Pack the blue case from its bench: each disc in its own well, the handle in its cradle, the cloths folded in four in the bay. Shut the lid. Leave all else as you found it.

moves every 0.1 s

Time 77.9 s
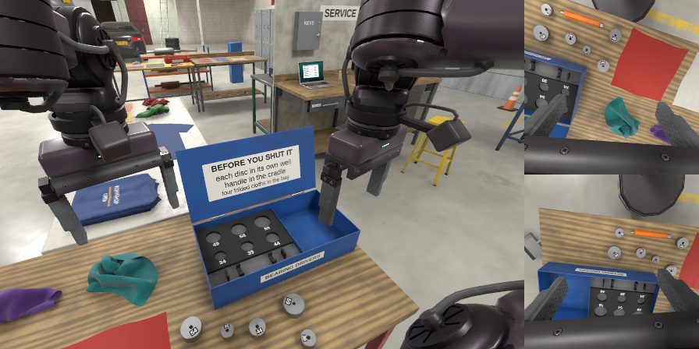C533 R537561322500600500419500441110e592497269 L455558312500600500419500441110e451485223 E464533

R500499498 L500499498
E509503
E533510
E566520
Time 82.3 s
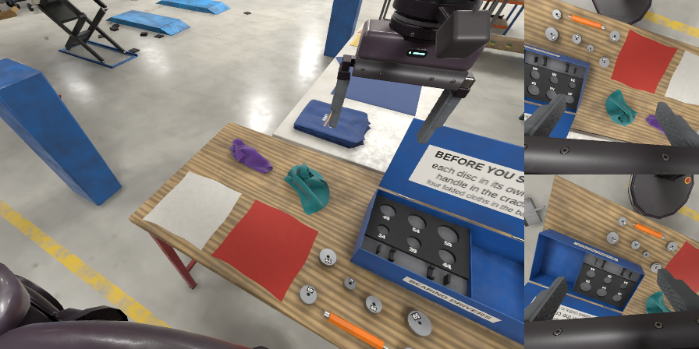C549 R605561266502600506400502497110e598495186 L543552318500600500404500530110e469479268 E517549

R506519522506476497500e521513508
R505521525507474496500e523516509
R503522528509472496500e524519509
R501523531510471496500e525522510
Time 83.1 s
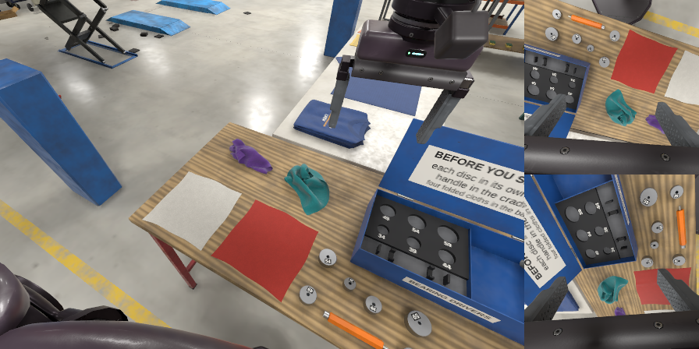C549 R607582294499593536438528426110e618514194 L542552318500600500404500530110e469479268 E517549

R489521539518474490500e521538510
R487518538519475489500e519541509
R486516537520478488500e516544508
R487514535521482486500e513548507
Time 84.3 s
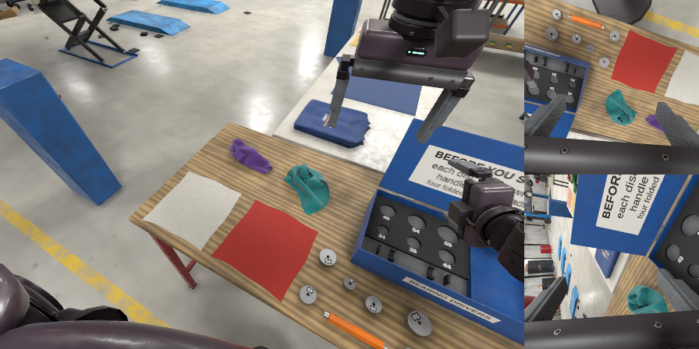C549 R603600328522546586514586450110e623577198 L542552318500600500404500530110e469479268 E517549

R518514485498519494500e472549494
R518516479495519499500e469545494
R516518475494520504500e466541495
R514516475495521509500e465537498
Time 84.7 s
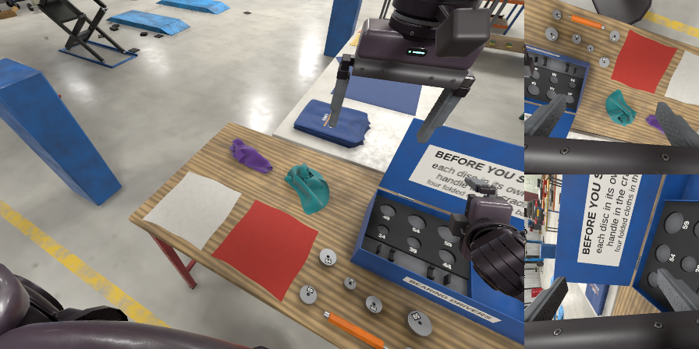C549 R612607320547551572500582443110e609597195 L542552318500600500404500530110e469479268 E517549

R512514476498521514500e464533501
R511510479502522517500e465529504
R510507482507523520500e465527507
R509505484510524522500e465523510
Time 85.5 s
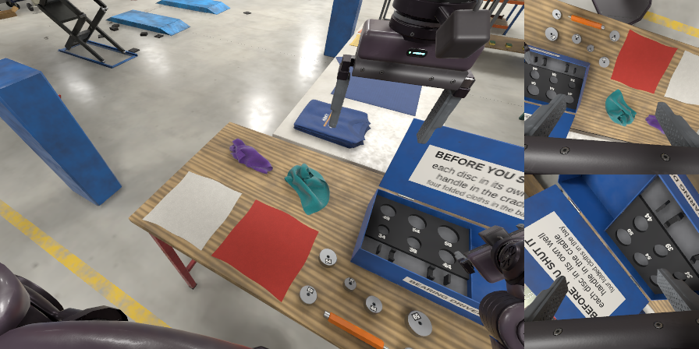C549 R621616304548571551423562486110e576620200 L543552318500600500404500530110e469479268 E517549

R500509488511521521500e474509514
R497511489510519519500e475507513
R495511489509517518500e477505512
R493511490508516517500
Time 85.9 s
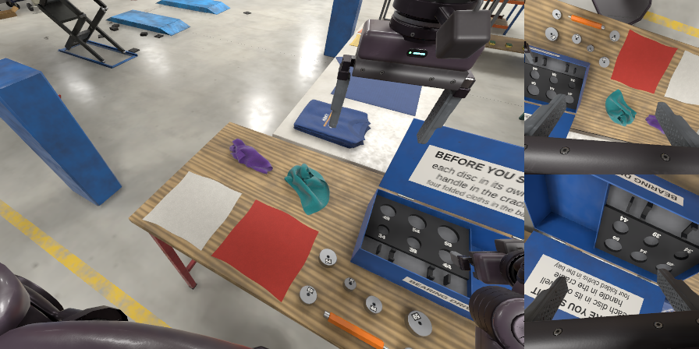C549 R620621299540577549408535519110e563623206 L543552318500600500404500530110e469479268 E517549

R492511492506514515500
R492510493505512513500
R492508494505511512500e488501509
R492507495504509511500e491501508
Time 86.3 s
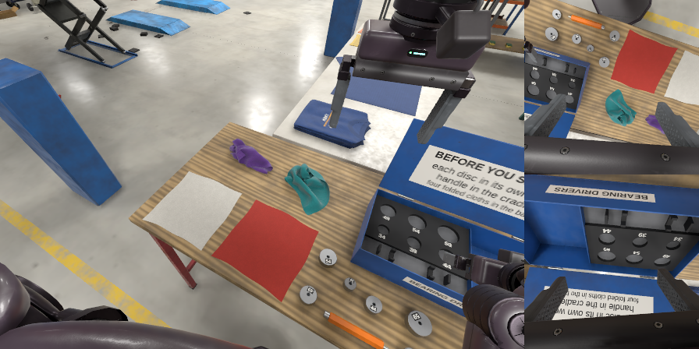C549 R617626296532581550409512540110e554624210 L543552318500600500404500530110e469479268 E517549

R492506497503507508500e493501506
R494504497502505506500
R495502498501503504500
R497501498501502502500
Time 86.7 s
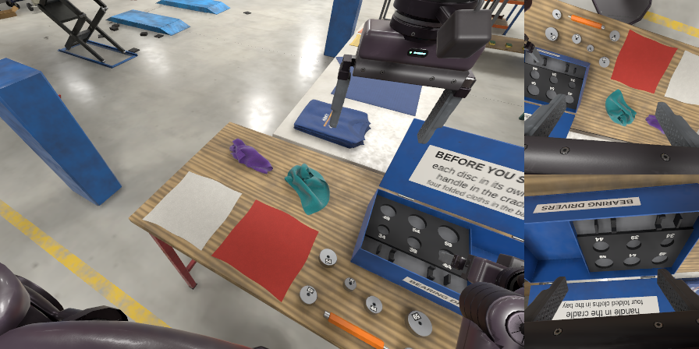C549 R615628295528582550412501548110e551624211 L543552318500600500404500530110e469479268 E517549

hold
hold
hold
hold
R498499499
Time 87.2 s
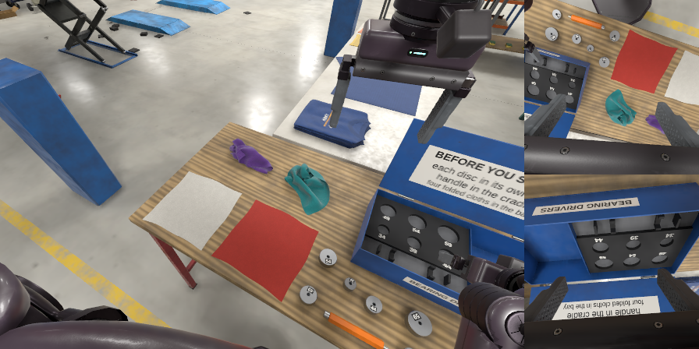C549 R615628295528582550412500548110e550624212 L543552318500600500404500530110e469479268 E517549

R497498499
hold
hold
R498500498500500500474
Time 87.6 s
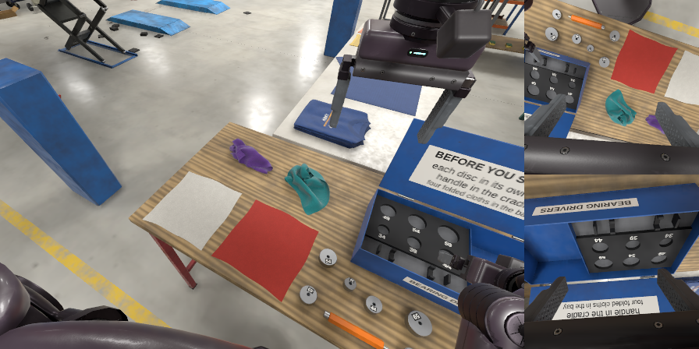C549 R614628295528582550412500548110e551624211 L543552318500600500404500530110e469479268 E517549

R497504497498500502500
R496509494495500503500
R495515491491500504500
R494521487489500506500
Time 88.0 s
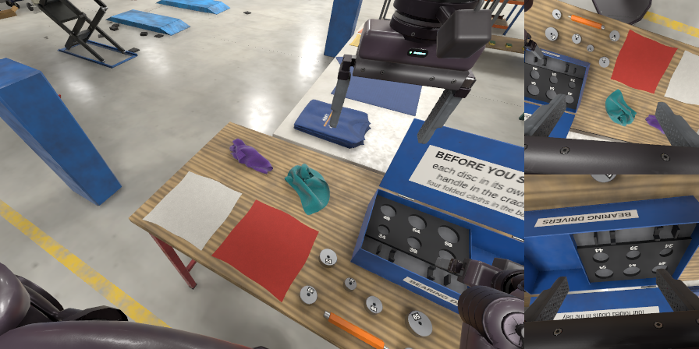C549 R613632293524587544412500548100e558624207 L543552318500600500404500530110e470479268 E517549

R493524486488500507500
R493519488490500506500
R495509493494499503500
R497501498
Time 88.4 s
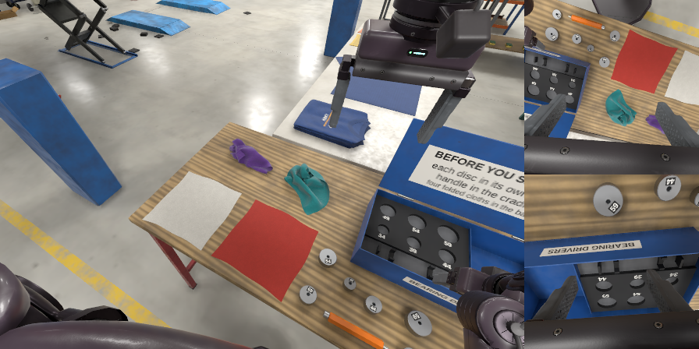C549 R611640288517594531412500548084e564622203 L543552318500600500404500530110e469479268 E517549

R498498500500500500500
hold
R499500499
R498506497499500501500
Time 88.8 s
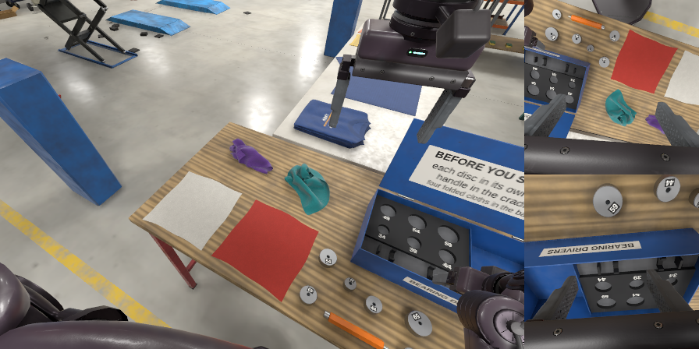C549 R611640289517594531412500548084e564622203 L543552318500600500404500530110e469479268 E517549

R497514495497500501500
R495522493496500502500
R494527491495500503500
R494529490494500503500
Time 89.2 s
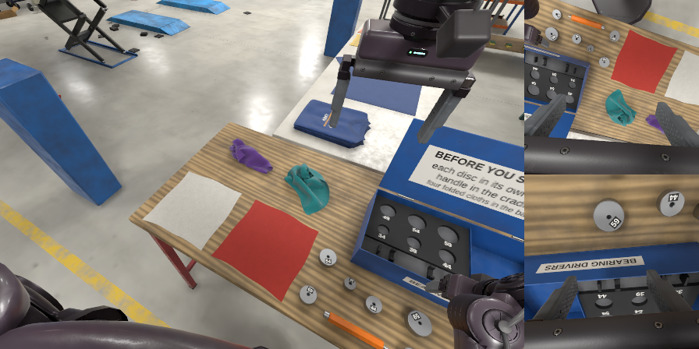C549 R609650286513596525412500548084e560623203 L543552318500600500404500530110e469479268 E517549

R494530490492500504500
R494530489491501505500
R495530489491500505500
R495530491491500505500
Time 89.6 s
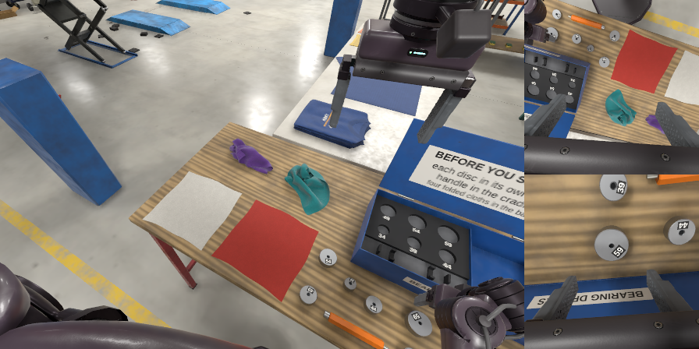C549 R607663281507599512412500548084e558623204 L543552318500600500404500530110e469479268 E517549

R495528492491500505500
R496522493493500504500
R497516495495500502500
R498508497497500501500
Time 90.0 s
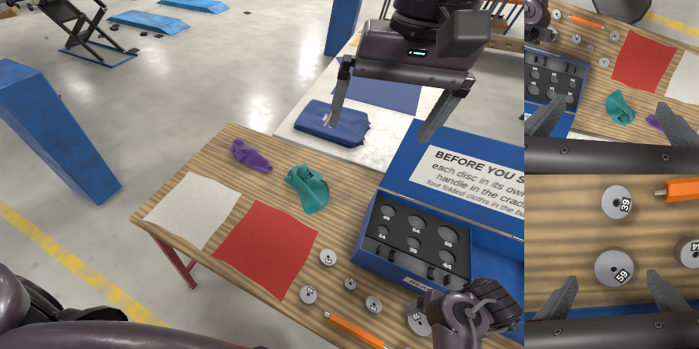C549 R606674279500600501412500548084e559623206 L543552318500600500404500530110e469479268 E517549

hold
hold
R498505501500500500492
R498511502
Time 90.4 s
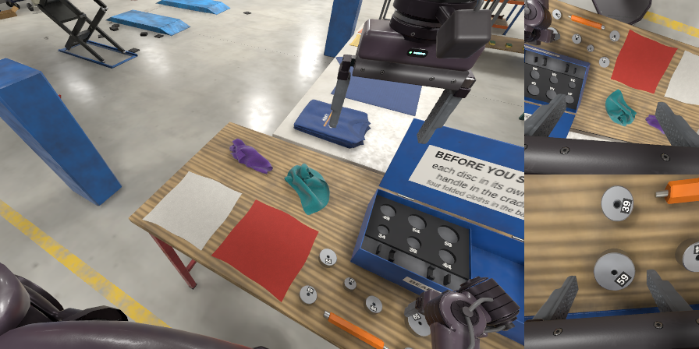C549 R606676279500600500412500548084e559624207 L543552318500600500404500530110e469479268 E517549

R498514502
R498515502
R498513501
R499511499
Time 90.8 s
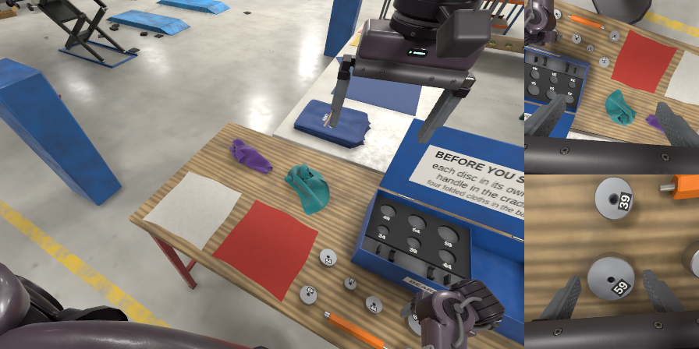C549 R606682280500600500413500548076e554624210 L543552318500600500404500530110e469479268 E517549

R499507499
hold
hold
R499499499500500500474
hold
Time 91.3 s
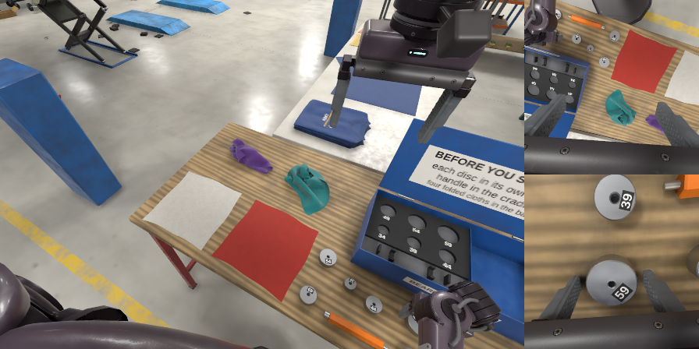C549 R606684280500600500412500548076e553624211 L543552318500600500404500530110e469479268 E517549

hold
hold
hold
hold
hold
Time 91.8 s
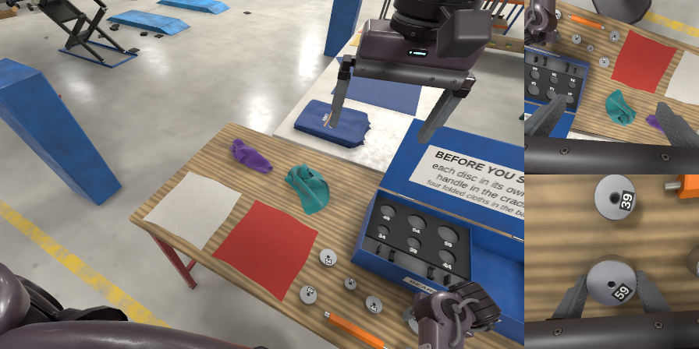C549 R606684280500600500412500548057e553624211 L543552318500600500404500530110e469479268 E517549

hold
R499492499500500499490
R499483500
R499475500501500499500
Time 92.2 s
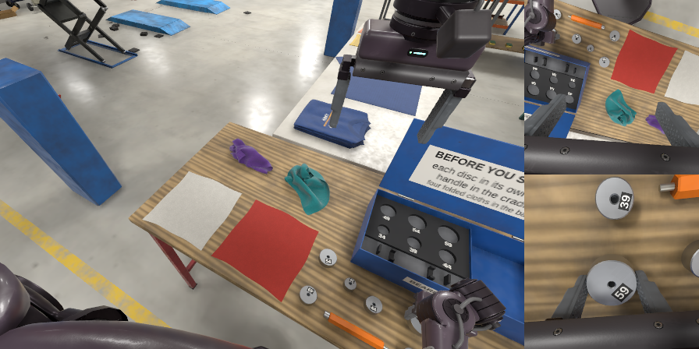C549 R606680280501600500412500548057e555624209 L543552318500600500404500530110e469479268 E517549

R500469501503500499500e517499492
R502464505507500497500e511499492
R504460508511500494500e501499493
R507460511513500493500e494500497
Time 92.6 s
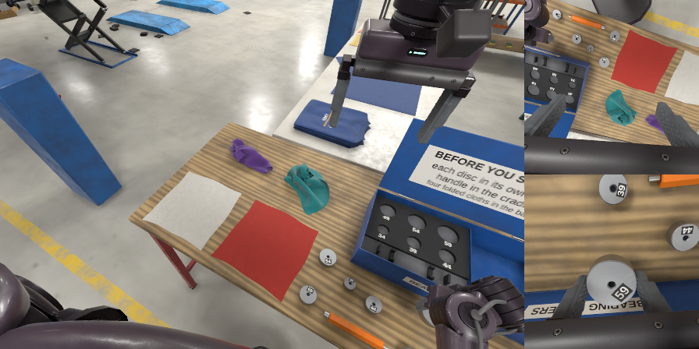C549 R607664283507599513413500548057e559623205 L543552318500600500404500530110e469479268 E517549

R510463514513500493500e492501505
R514471521509500495500
R520479528
R525488533
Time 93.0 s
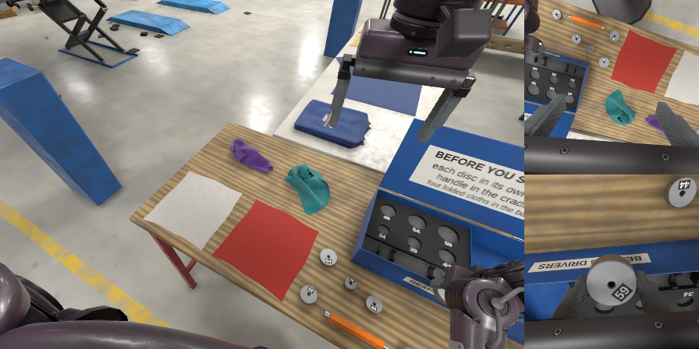C549 R616653293512597523412500548057e562624211 L543552318500600500404500530110e470479268 E517549

R527496536498500501500
R526499537497500501500
R526499536497500501500
R526499535498500501500
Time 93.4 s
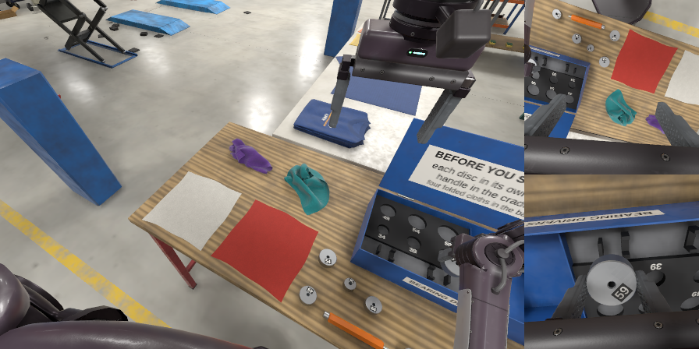C549 R627653309510598518412500548057e571621229 L543552318500600500404500530110e469479267 E517549

R526500535498500501500
R523501533497500502500
R522503531495500502500
R520504529494500502500
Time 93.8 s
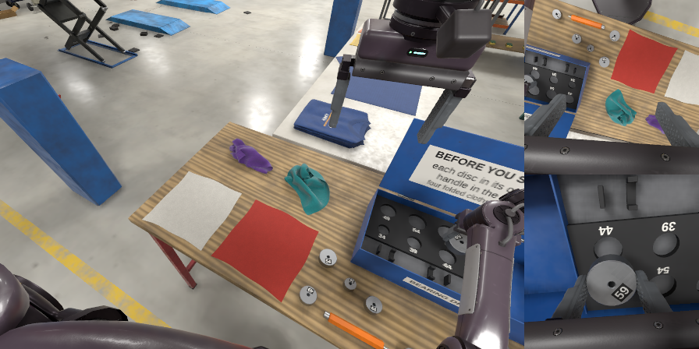C549 R639655324506599511412500548057e579613249 L543552318500600500404500530110e469479267 E517549

R518505527493500503500
R516505525493500504500
R513505522494500503500
R508507515496500502500
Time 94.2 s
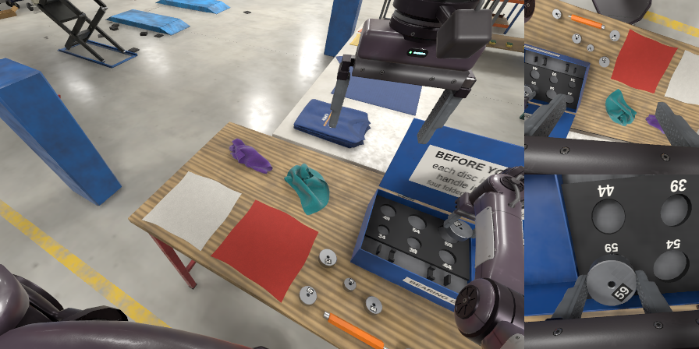C549 R646658335501600501412500548057e587597265 L542552318500600500404500530110e468479267 E517549

R503510509
R500511504500500500500
R498510500
R498505499
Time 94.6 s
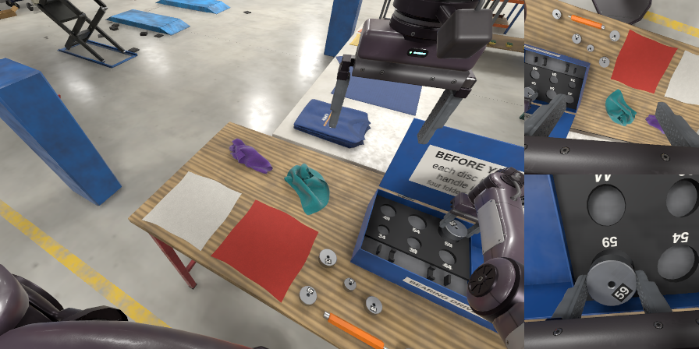C549 R647664337500600500413500549057e590589270 L542552317500600500404500530110e468479267 E517549

hold
hold
hold
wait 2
R497497497
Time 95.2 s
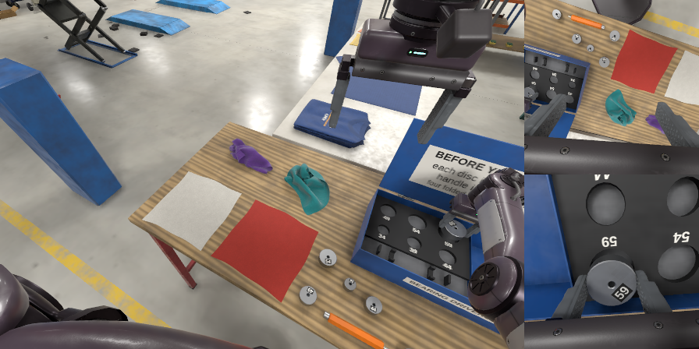C549 R647664338500600500413500549057e590588270 L542552318500600500404500530110e468479267 E517549

R496497496
hold
hold
hold
R498500497
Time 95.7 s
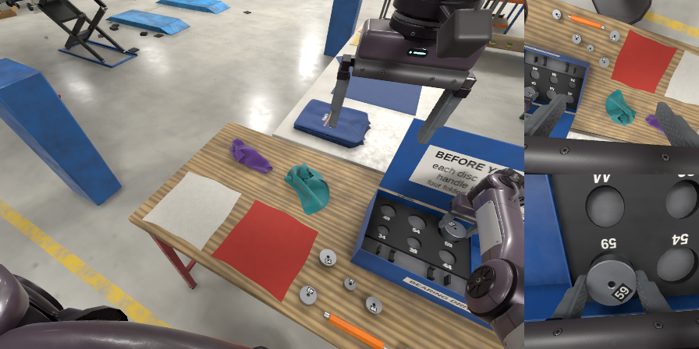C549 R646664337500600500413500548057e590590270 L542552318500600500404500530110e468479267 E517549

R498503496
R498504496
R498503498
R498502499
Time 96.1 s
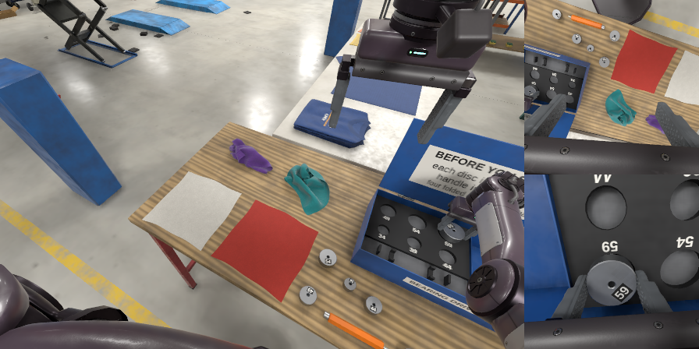C549 R646666337500600500413500549057e590589270 L542552318500600500404500530110e468479267 E517549

R497502498
R497502498
R497502497
R498500497
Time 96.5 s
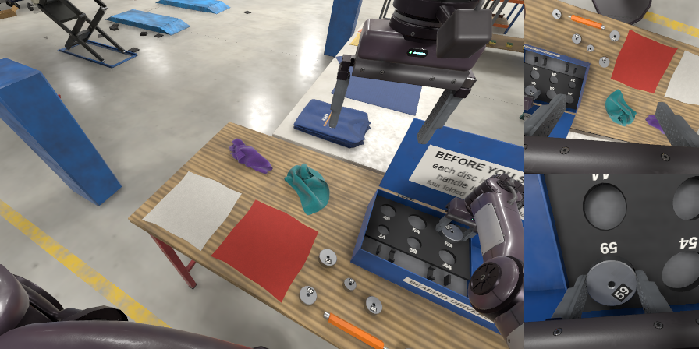C549 R646668337500600500413500549057e591588270 L542552318500600500404500530110e468479267 E517549

hold
hold
hold
R497498498500500500511
hold
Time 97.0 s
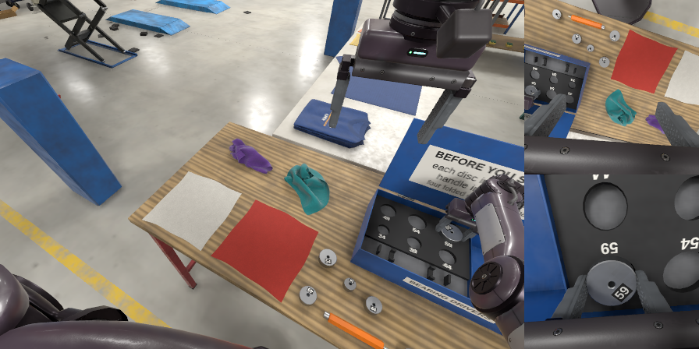C549 R646669337500600500413500549057e591588270 L542552318500600500404500530110e468479267 E517549

hold
hold
hold
hold
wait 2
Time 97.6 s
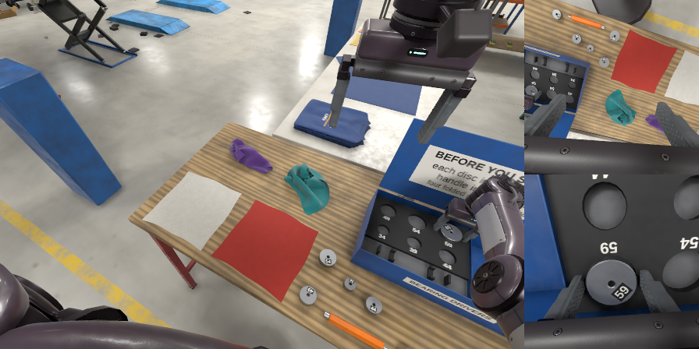C549 R646669337500600500413500549068e591587270 L542552318500600500404500530110e468479267 E517549

R497490497
R497484497
R497488497e500506495
Re504505493
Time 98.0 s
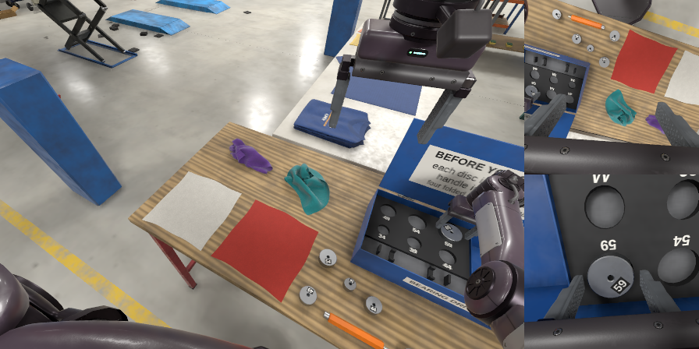C549 R646665337500600500413500548068e590591269 L542552318500600500404500530110e469479267 E517549

Re506503494
Re506501495
hold
Re508496498
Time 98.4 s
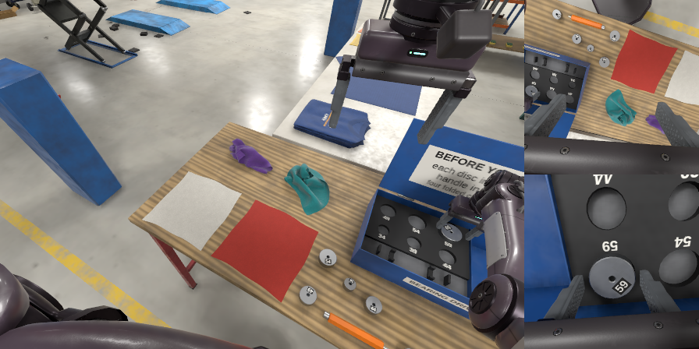C549 R646665337500600500413500549068e591594266 L542552318500600500404500530110e468479267 E517549

hold
R497496498501500500505e508496498
R492486499501501500500e502504495
R484477497501503499500
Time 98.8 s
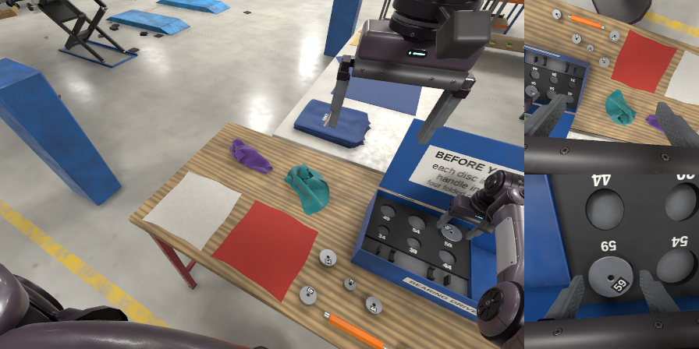C549 R645662337500600500413500549068e593595263 L542552318500600500404500530110e468479267 E517549

R469480496501506499500
R458486495502508499500
R453490494502509499500
R452493494502510499500
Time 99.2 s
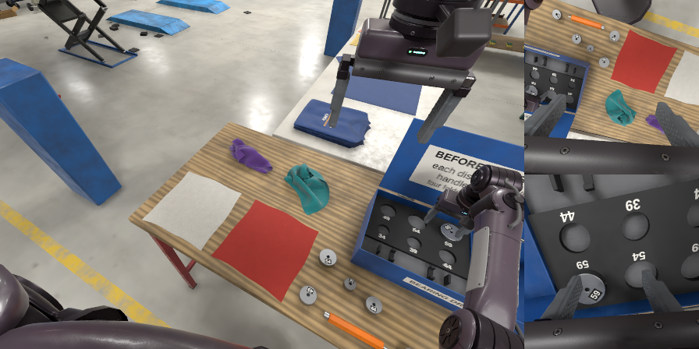C549 R630655335503600503419500559073e581608256 L542552318500600500404500530110e469479267 E517549

R451496494501511500500
R451498492500513501500
R452499491499513501500
R452500491499513501500
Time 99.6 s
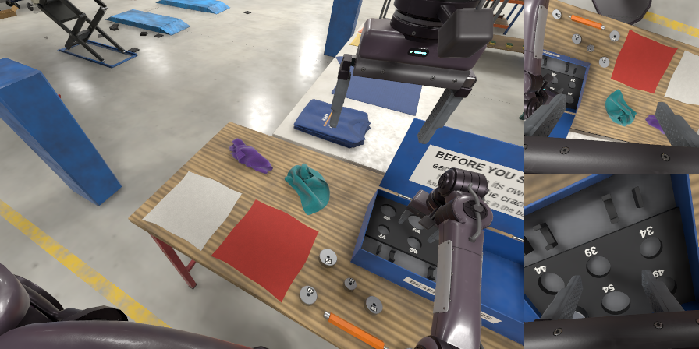C549 R609654332503600503431500573073e571616248 L543552318500600500404500530110e469479267 E517549

R451500491499513501500
R452500491499513501500
R452501491499513502500e484506489
R452501491499513502500
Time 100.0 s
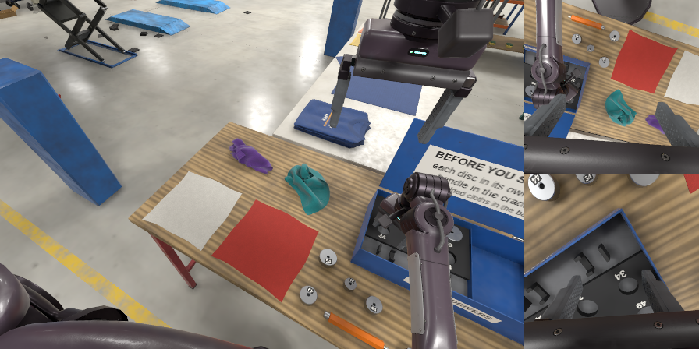C549 R588655328502600502448500585073e564619241 L543552318500600500404500530110e469479267 E517549

R452500491500513501500
R452501491500513501500
R454503492499513501500
R458507493499511501500
